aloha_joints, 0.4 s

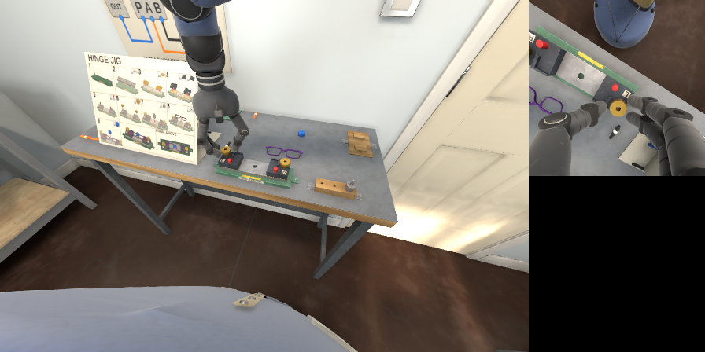R joints 133 -8 -101 108 -59 35 87, 475 297 85, 1 -1 -100, -57 82 -1, 32, tips 0 -28 177, 15 27 178, -15 27 178. Torso joints 462. Base. Camera 128 29 426, 61 25 -75, 38 -93 0
[2.328, -0.140, -1.770, 1.885, -1.021, 0.606, 1.519, 0.21, 0.000, -0.028, 0.177, 0.015, 0.027, 0.178, -0.015, 0.027, 0.178, 0.462, 0.000, 0.000, 0.000]

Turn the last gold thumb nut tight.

[2.406, -0.154, -1.845, 1.893, -0.887, 0.639, 0.762, 0.21, 0.000, -0.028, 0.176, 0.015, 0.027, 0.178, -0.015, 0.027, 0.178, 0.462, 0.000, 0.000, 0.000]
